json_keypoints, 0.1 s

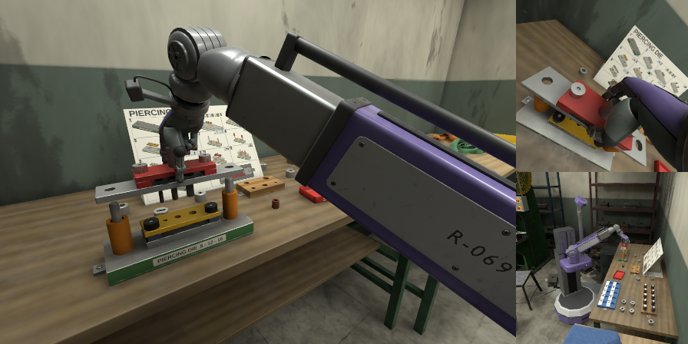R 320 569 169, -5 3 -100, 74 67 -2, 47, tips 16 16 122, 23 80 123, 5 77 122, -8 28 65, -16 31 57. Base. Camera -104 337 323, 93 14 -33, 15 -99 0
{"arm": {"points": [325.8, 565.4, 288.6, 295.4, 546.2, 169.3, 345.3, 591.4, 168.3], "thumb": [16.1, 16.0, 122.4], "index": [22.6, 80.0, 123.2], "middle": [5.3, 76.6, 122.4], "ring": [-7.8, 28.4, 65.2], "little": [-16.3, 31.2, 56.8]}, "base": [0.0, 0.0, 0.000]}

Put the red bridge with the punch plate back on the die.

{"arm": {"points": [326.2, 562.2, 286.8, 302.0, 549.8, 167.1, 339.6, 585.9, 167.0], "thumb": [22.7, 71.5, 91.2], "index": [20.9, 51.6, 117.9], "middle": [5.2, 45.5, 108.6], "ring": [-8.0, 28.4, 63.1], "little": [-16.0, 30.6, 58.1]}, "base": [0.1, 0.2, 0.000]}
